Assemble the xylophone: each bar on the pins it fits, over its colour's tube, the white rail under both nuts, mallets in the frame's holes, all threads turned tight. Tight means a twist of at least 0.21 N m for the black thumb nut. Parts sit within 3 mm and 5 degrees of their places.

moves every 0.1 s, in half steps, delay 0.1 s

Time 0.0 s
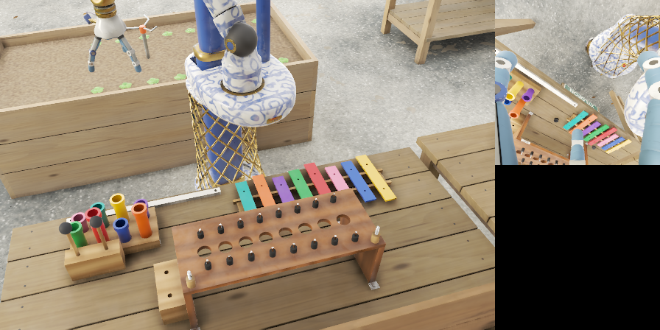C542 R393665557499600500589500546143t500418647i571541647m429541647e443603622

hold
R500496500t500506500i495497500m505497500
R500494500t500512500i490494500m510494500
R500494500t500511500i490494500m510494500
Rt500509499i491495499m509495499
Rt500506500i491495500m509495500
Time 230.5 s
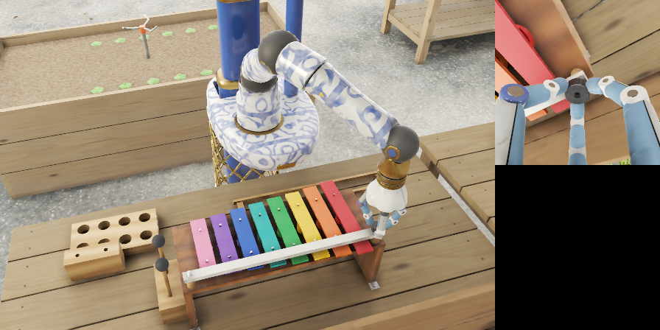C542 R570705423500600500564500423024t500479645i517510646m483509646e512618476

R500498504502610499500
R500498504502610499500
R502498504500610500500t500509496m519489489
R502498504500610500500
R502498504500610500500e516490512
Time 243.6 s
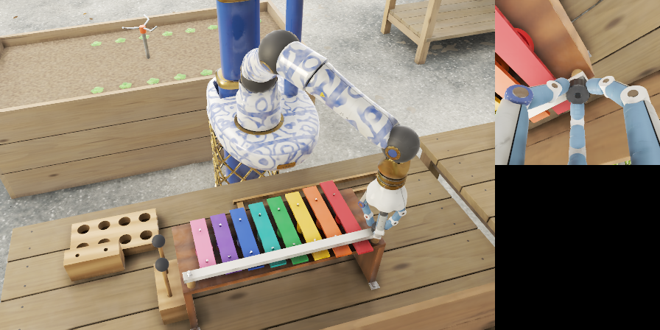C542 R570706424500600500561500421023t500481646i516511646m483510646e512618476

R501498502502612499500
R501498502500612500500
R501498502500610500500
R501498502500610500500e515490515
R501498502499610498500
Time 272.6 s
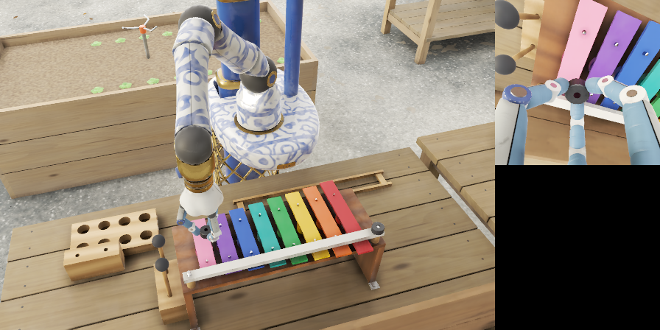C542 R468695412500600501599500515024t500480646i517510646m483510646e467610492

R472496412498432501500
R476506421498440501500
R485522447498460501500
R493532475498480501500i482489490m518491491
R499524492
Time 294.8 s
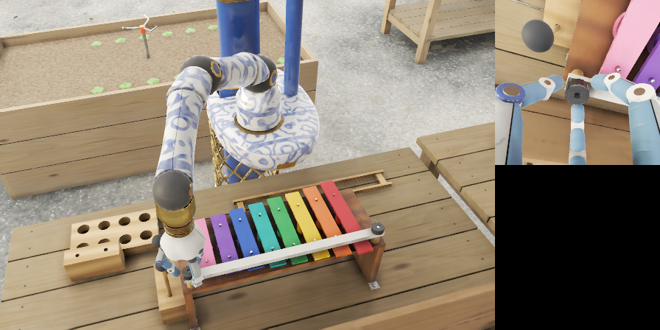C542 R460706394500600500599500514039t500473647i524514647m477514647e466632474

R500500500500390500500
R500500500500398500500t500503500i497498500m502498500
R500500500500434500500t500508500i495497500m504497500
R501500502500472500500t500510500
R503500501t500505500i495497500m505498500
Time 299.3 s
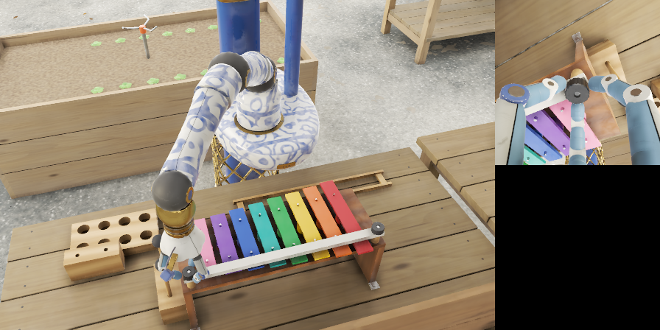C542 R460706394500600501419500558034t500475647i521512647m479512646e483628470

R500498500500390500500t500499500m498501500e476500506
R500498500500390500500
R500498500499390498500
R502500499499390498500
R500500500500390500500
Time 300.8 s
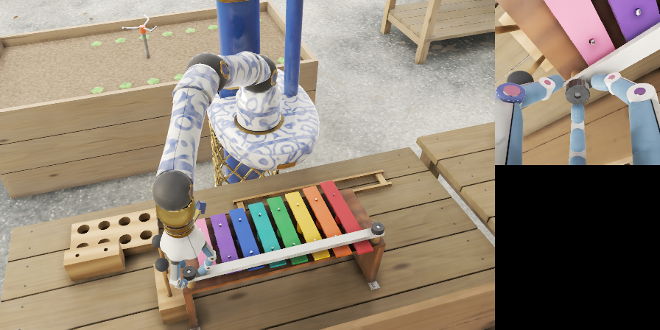C542 R460706394500600500572500431039t500472647i524513647m476514646e471630474

R500498500500390500500
R501500502500390500500
R500500500500390500500
R500500500500390500500
R500500500500390500500
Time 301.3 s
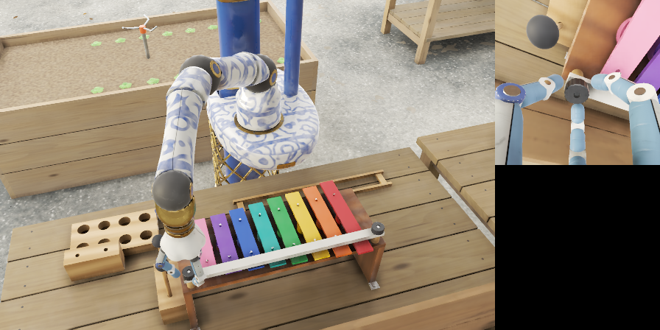C542 R460706394500600500597500523039t500472647i524513647m476514646e466632474

R501500502500390500500
R500500500500398500500t500503500i497499500m502498500
R500500500500434500500t500509500i492496500m507496500
R502500499500472500500t500503499i497499499m502498499
Rt500509497i489494496m511494496
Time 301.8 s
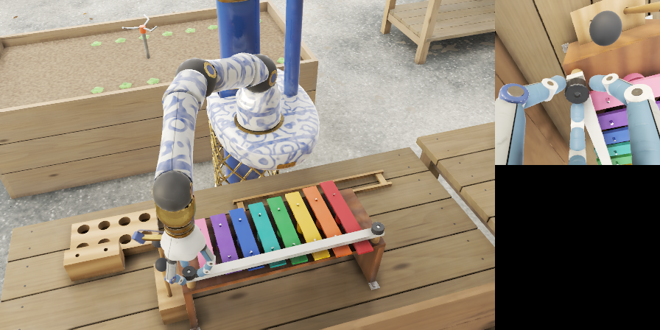C542 R460706394500600501552500586031t500477647i520511647m480512647e464634475

Rt500500499i497498500m503498500
R500498500t500499500i501501500m500500501
Rt500506498i493495497m506497498
R500500500500508500500t500514494i483490490m516491491
R500500500500542500500t500519491i477486486m522487486e498502501
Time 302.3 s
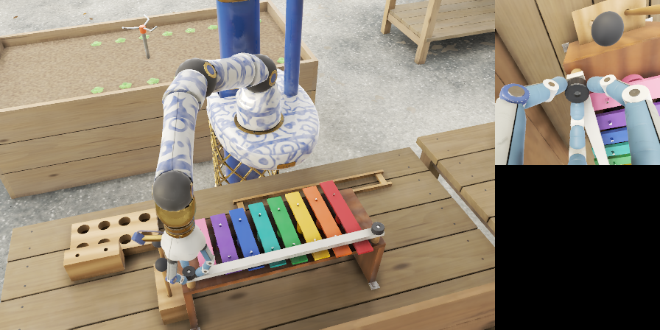C542 R460706394500600501551500586026t500478646i518511646m483510646e464634475

R500500500500580500500
R500498500500602500500i478489487m519488488
R500498500500606500500
R499498503500606500500
R501498502501606502500
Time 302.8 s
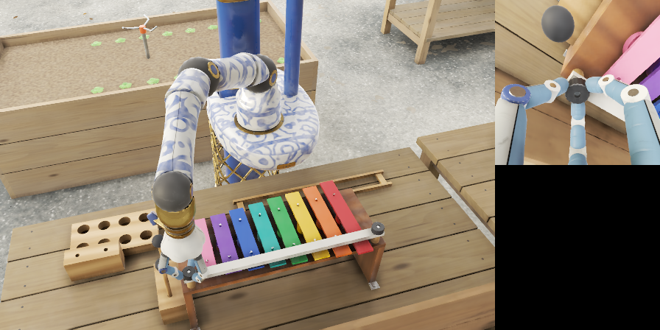C542 R460706394500600500596500526024t500480645i518509645m484510645e465633474

R501498502501606502500
R501498502500606500500
R499498503500606500500
R501498502500606500500
R501498502500604500500
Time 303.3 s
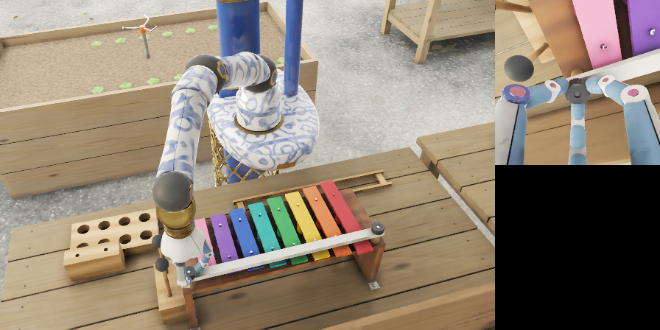C542 R460706394500600500577501436024t500480645i517510645m484510645e470630474

R501498502500604500500e508496499
R501498502500606500500
R501498502500606500500
R501498502500606500500i478490487m519487488
R501498502500606500500
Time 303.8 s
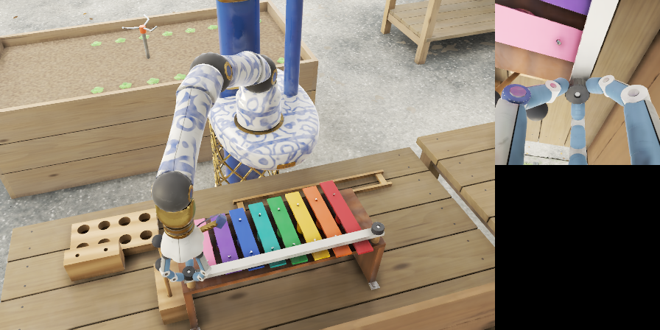C542 R460706394500600501493500400024t500480645i517510645m484510645e473629473

R501498502500606500500
R503498501500606500500
R503498501500606500500
R503498501500604500500
R501498502500604500500
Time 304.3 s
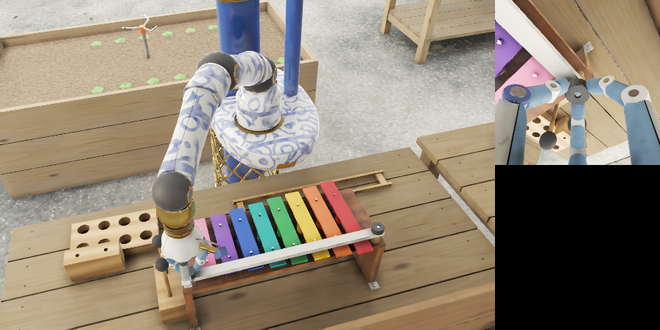C542 R460706394500600500414500449024t500480645i517510645m484510645e477628472

R500496500500602500500
R500496500501580502500
R502498499501556502500i476491487m518485488
R502498499498544501500e501496502
R502496499498540501500i475493487m516483488
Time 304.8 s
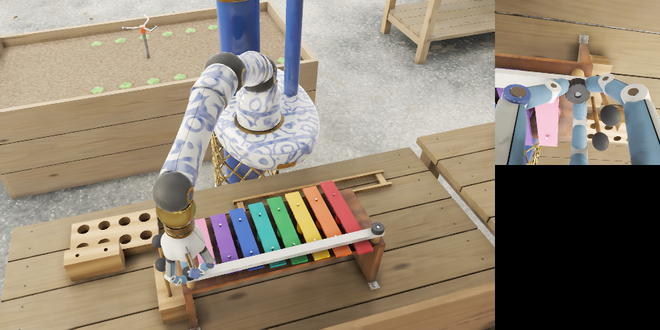C542 R460706394500600501402500518024t500481645i518508645m485512645e481628471

R500496500500530500500
R500498500500522500500i474495486m515482488
R500498500500516500500
R500496500500514500500i473496486m514480488
R500500500500498500500
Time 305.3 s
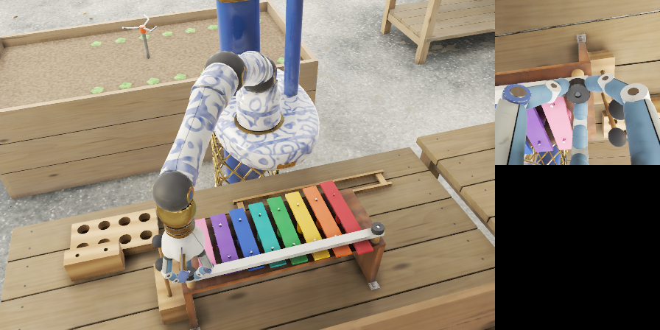C542 R460706394500600501408500539024t500481645i519507645m486513645e481628471

hold
Ri473497486m514479488
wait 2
Rt500511495i482495492m511488493
Rt500503499i495500499m502497499
Rt500499500i500501500m499500500
Rt500499500i501501500m499500500
Rt500498500i501501500m498500500
Rt500498500i501502500m498500500
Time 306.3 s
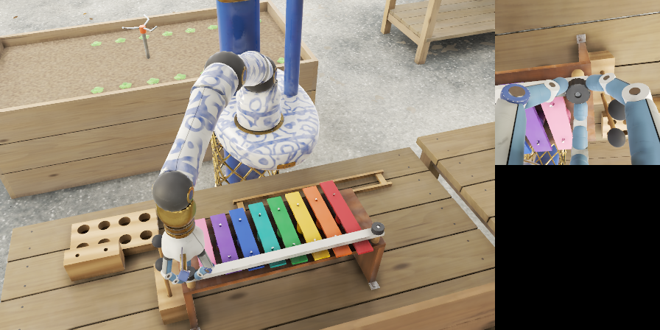C542 R460706394500600500407500537029t500478646i521509646m484514646e481628471

Rt500494500i504504500m494501500
Ri504505500m493501500
Rt500495501m494501501
Rm496500501
R500492500
R500472500
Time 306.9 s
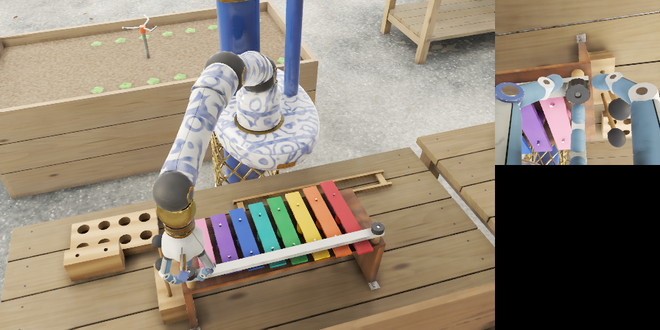C542 R460706394500600500407500537041t500471646i525514646m476515646e481628471

R501448502m499500500
R501426508
R504412518t500496500i503503500m496502500
R510406537t500491500i508505500m492505500
R516408556
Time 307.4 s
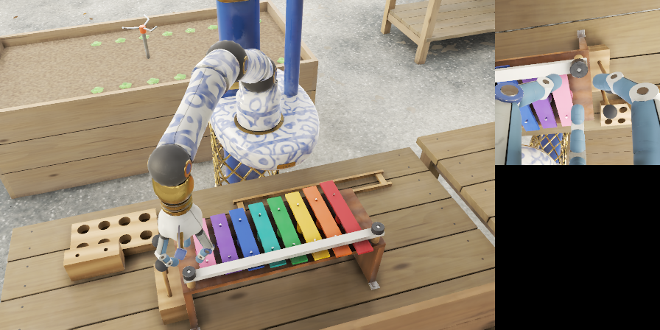C542 R461689396500600500407500537045t500469647i526515646m474515646e482623474

R520412570
R518424571
R514442557m499500500
R510462537
R505482517
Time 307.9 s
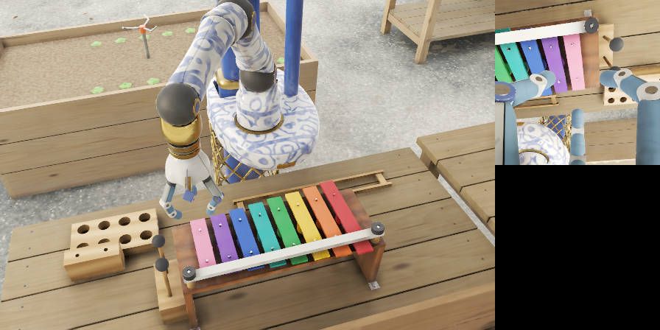C542 R465670412500600500407500537060t500462647i533519646m468519646e487605490

hold
hold
hold
hold
hold
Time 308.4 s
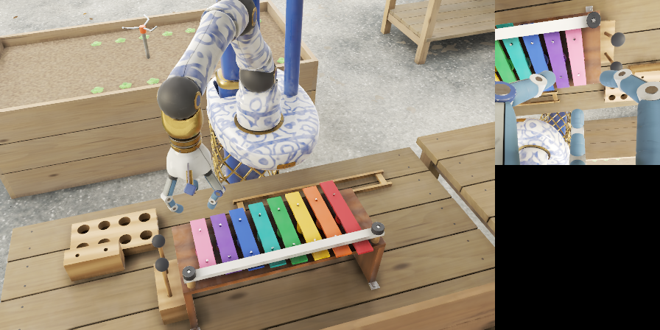C542 R466669413500600500407500537060t500462647i533519646m467519646e488603492

hold
hold
hold
hold
hold
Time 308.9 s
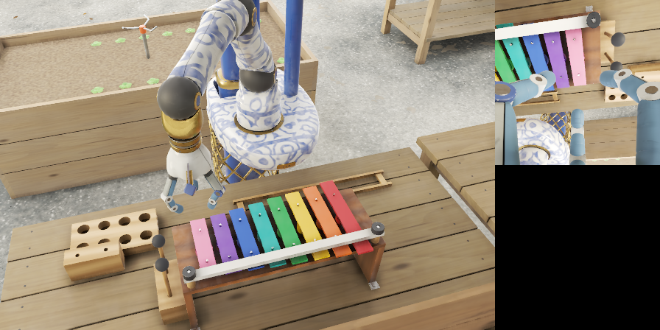C542 R466669413500600500407500537060t500462647i533519646m467519646e488603492

done
